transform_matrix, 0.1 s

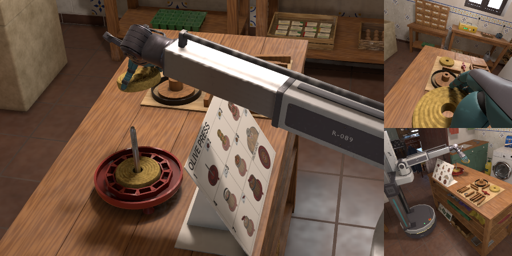R 899 -117 256, 40 2 -91, 6 -100 0, 93, tips 15 -16 119, 21 104 117, 4 113 120, -13 113 114, -28 102 98. Base. Camera -51 1050 1137, 45 -68 -58, -85 -52 -5
matrix: 0.913 0.056 0.405 0.899 0.051 -0.998 0.023 -0.117 0.406 -0.001 -0.914 0.256; gripper: 0.093; thumb: 0.015 -0.016 0.119; index: 0.021 0.104 0.117; middle: 0.004 0.113 0.120; ring: -0.013 0.113 0.114; little: -0.028 0.102 0.098
base: 0.000 0.000 0.000

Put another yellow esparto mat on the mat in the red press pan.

matrix: 0.913 0.055 0.404 0.900 0.051 -0.998 0.022 -0.117 0.405 0.000 -0.914 0.257; thumb: 0.011 0.002 0.122; index: 0.020 0.104 0.117; middle: 0.006 0.095 0.123; ring: -0.012 0.106 0.117; little: -0.029 0.101 0.099
base: -0.009 0.058 -0.043
